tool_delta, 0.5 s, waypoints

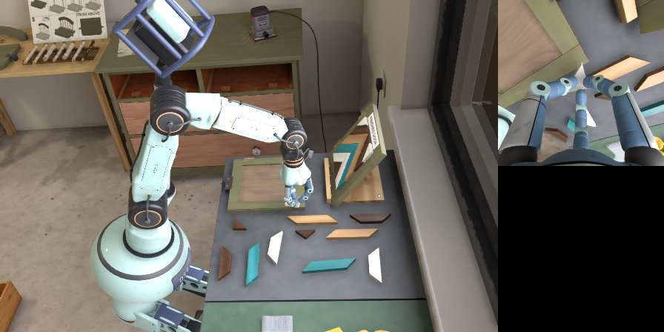R 16 1159 1175, 0 100 -1, 44 -1 -90, 12, tips 0 -14 147, 11 6 146, -14 9 147. Base. Camera 1226, -7 65 76, 99 11 0

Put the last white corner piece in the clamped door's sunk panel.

R511439510500500470488t500506497i493496496m508495496 B500500500
